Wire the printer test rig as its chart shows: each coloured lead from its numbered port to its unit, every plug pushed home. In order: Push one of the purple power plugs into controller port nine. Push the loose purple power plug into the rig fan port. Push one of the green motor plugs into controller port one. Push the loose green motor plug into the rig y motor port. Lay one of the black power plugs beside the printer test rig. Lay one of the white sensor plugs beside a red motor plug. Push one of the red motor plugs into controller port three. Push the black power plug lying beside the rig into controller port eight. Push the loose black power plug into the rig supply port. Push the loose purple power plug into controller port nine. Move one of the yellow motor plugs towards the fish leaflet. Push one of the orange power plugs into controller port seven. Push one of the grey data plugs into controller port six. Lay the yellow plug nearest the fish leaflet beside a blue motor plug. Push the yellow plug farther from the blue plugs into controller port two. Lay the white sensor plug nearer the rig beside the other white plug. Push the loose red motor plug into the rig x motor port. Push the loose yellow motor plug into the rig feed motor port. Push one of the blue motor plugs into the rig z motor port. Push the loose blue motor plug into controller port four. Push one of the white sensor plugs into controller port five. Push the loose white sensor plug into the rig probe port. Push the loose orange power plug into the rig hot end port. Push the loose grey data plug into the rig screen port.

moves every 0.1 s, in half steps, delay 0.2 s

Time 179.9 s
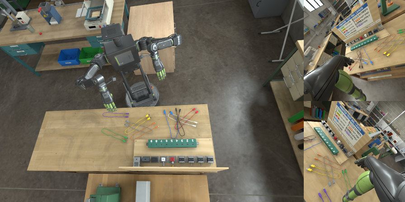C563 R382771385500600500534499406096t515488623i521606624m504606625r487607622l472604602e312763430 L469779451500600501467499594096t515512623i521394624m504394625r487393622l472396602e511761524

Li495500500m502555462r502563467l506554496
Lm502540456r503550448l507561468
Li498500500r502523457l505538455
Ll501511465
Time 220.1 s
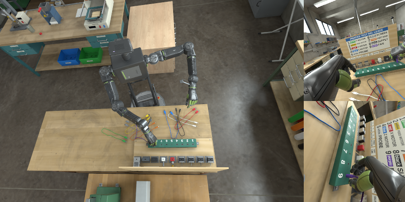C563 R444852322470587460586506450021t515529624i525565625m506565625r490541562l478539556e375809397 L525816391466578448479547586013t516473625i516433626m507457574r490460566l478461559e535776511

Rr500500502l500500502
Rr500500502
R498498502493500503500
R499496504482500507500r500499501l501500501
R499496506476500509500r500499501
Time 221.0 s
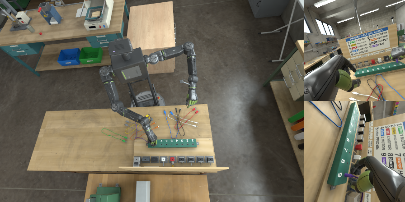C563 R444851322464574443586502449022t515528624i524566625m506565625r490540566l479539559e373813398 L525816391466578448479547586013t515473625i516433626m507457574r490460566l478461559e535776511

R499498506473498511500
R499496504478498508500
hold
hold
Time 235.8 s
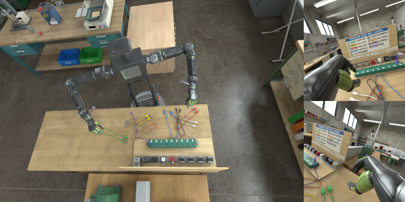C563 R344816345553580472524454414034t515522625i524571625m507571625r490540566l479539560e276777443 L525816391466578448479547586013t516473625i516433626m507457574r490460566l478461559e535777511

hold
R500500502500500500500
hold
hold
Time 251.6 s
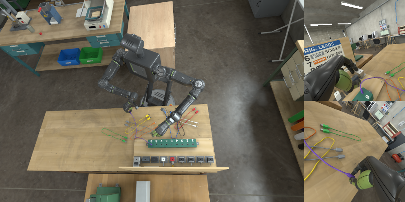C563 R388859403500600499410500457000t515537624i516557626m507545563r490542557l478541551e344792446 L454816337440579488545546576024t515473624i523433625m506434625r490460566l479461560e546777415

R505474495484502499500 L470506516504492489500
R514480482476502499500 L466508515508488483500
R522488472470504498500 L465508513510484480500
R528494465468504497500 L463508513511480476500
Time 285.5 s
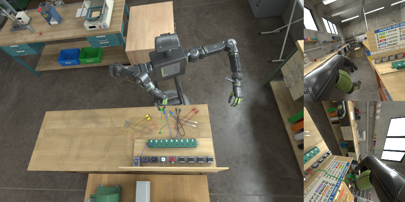C563 R479730351497569428600501496004t516532625i516558626m506545563r490543556l478542550e399722425 L612816390466578448478547585034t515478624i524429625m506429625r490460566l479461559e621779511

R495498503500500500500
hold
hold
R498498502
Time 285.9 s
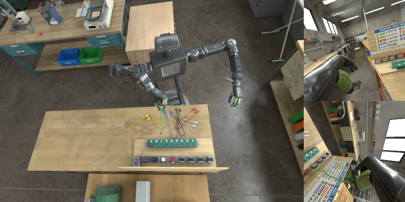C563 R479730351498569427600500497004t516532625i516558626m506545563r490543556l478542550e399722425 L612816390466578448478547585034t515478624i524429625m506429625r490460566l479461559e621779511

hold
R496498501
R494500501
hold
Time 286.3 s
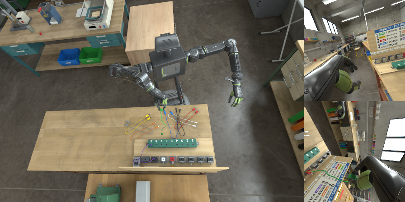C563 R479730351497569427600500497004t516532625i516558626m506545563r490543556l478542550e399722425 L612816390466578448478547585034t515478624i524429625m506429625r490460566l479461559e621779511

hold
hold
hold
hold
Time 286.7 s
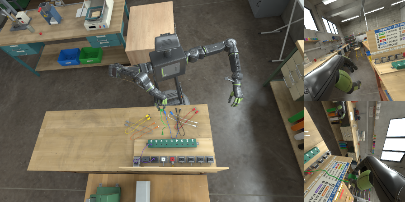C563 R478730351497569427600500497004t516532625i516558626m506545563r490543556l478542550e399722425 L612816390466578448478547585034t515478624i524429625m506429625r490460566l479461559e621779511

hold
hold
hold
hold
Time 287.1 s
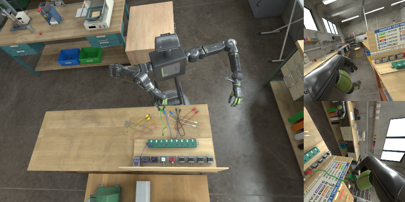C563 R478730351497569427600500497004t516532625i516558626m506545563r490543556l478542550e399722425 L612816390466578448478547585034t515478624i524429625m506429625r490460566l479461559e621779511

hold
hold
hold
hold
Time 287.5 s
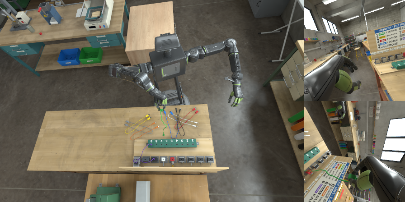C563 R478730351497569427600500497004t516532625i516558626m506545563r490543556l478542550e399722425 L612816390466578448478547585034t515478624i524429625m506429625r490460566l479461559e621779511

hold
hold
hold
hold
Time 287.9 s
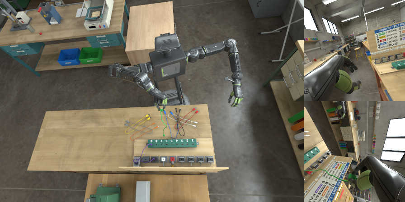C563 R478730351497569427600500497004t516532625i516558626m506545563r490543556l478542550e399722425 L612816390466578448478547585034t515478624i524429625m506429625r490460566l479461559e621779511

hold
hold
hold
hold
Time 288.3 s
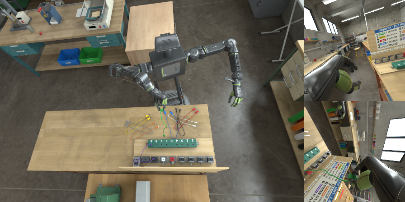C563 R478730351497569427600500497004t516532625i516558626m506545563r490543556l478542550e399722425 L612816390466578448478547585034t515478624i524429625m506429625r490460566l479461559e621779511

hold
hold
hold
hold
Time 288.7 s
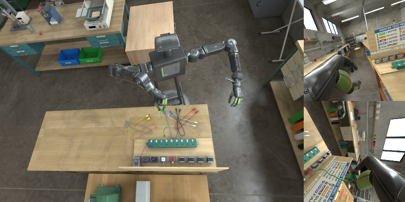C563 R478730351497569427600500497004t516532625i516558626m506545563r490543556l478542550e399722425 L612816390466578448478547585034t515478624i524429625m506429625r490460566l479461559e621779511

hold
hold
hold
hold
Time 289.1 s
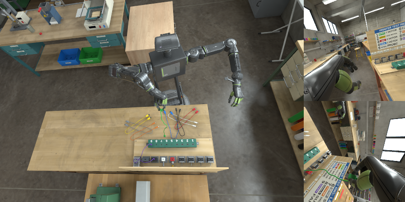C563 R478730351497569427600500497004t516532625i516558626m506545563r490543556l478542550e399722425 L612816390466578448478547585034t515478624i524429625m506429625r490460566l479461559e621779511

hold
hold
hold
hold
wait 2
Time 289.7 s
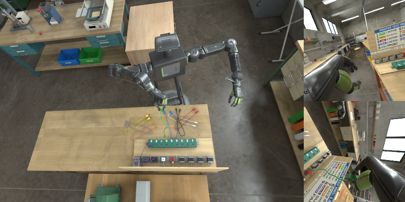C563 R478730351497569427600500497004t516532625i516558626m506545563r490543556l478542550e399722425 L612816390466578448478547585034t515478624i524429625m506429625r490460566l479461559e621779511

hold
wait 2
R485502511i502488496
R473506521
R463510531
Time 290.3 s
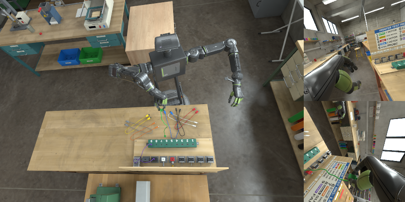C563 R478730351497569427600500497004t516532625i516558626m506545563r490543556l478542550e399722425 L612816390466578448478547585034t515478624i524429625m506429625r490460566l479461559e621779511

R458514536
R453520539
R453524537t501512496i502489496
R461534533
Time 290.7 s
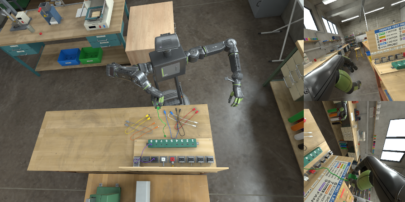C563 R472733357498568427600500497004t516533625i516558626m506545563r490543556l478542550e391725429 L612816390466578448478547585034t515478624i524429625m506429625r490460566l479461559e621779511

R468542528t501514495i502486495
R478546518t500511497i501489497
R485544511t501513496i502486495
R491540506t501511497i502488496
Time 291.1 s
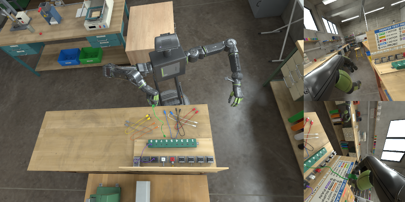C563 R464740363498568427600500497004t516533624i516559626m506545563r490543556l478542550e382732434 L612816390466578448478547585034t515478624i524429625m506429625r490460566l479461559e622779511

R497534504
R512532502
R524534503t500511497
R534538503
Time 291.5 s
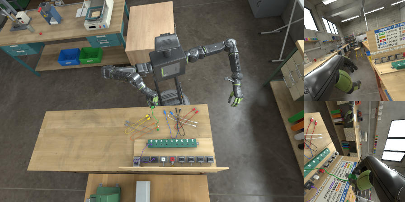C563 R463750364497568427600500497004t516533624i516559626m506545563r490543556l478542550e378737434 L612816390466578448478547585034t515478624i524429625m506429625r490460566l479461559e622779511

R538546502
R532552503
R522558504
R509562504
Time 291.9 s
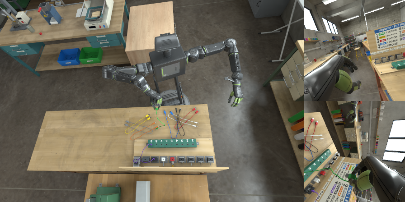C563 R469758364497569427600500496004t516532624i516558626m506545563r490543556l478542550e381735432 L612816390466578448478547585034t515478624i524429625m506429625r490460566l479461559e622779511

R499562504
R495554503
R493544505e492520490
R495524503
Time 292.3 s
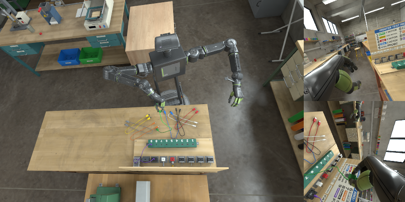C563 R473771365497569427600500496004t516532624i516558626m506545563r490543556l478542550e381735430 L612816390466578448478547585034t515478624i524429625m506429625r490460566l479461559e622779511

hold
hold
R497498504
hold
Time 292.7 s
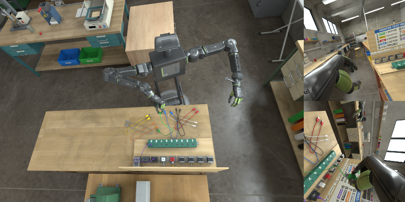C563 R472778365497569427600500496004t516532624i516558626m506545563r490543556l478542550e380738429 L612816390466578448478547585034t515478624i524429625m506429625r490460566l479461559e622779511

hold
hold
hold
hold
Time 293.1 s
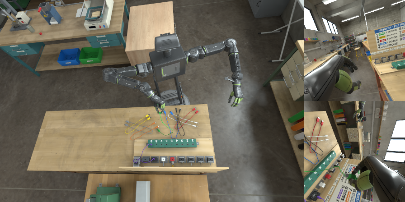C563 R472778365497569427600500496004t516532624i516558626m506545563r490543556l478542550e380738429 L612816390466578448478547585034t515478624i524429625m506429625r490460566l479461559e622779511

hold
hold
hold
hold
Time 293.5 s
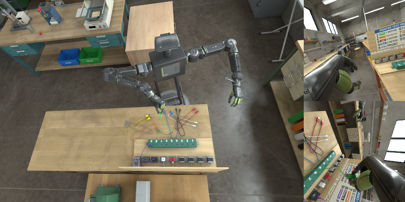C563 R472778365497569427600500496004t516532624i516558626m506545563r490543556l478542550e380738429 L612816390466578448478547585034t515478624i524429625m506429625r490460566l479461559e622779511

hold
hold
hold
hold
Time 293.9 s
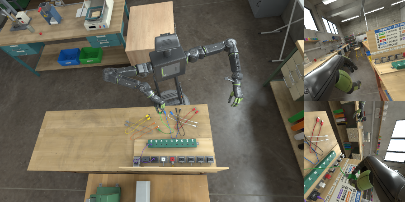C563 R472778365497569427600500496004t516532624i516558626m506545563r490543556l478542550e380738429 L612816390466578448478547585034t515478624i524429625m506429625r490460566l479461559e622779511

hold
hold
hold
hold
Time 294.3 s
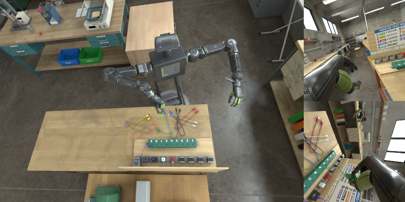C563 R472778365497569427600500496004t516532624i516558626m506545563r490543556l478542550e380738429 L612816390466578448478547585034t515478624i524429625m506429625r490460566l479461559e622779511

hold
hold
Re506486509
Re514466521
